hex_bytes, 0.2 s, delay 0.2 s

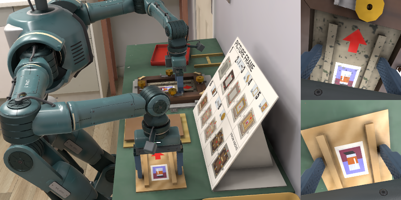R -26 645 818, 0 100 0, -100 0 -5, 93. L 57 627 1288, 0 100 0, 3 0 -100, 93. Base. Camera 662, -4 47 88, 100 8 0

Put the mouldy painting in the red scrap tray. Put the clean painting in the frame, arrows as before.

800800800800800800547800800800800800800524800800800
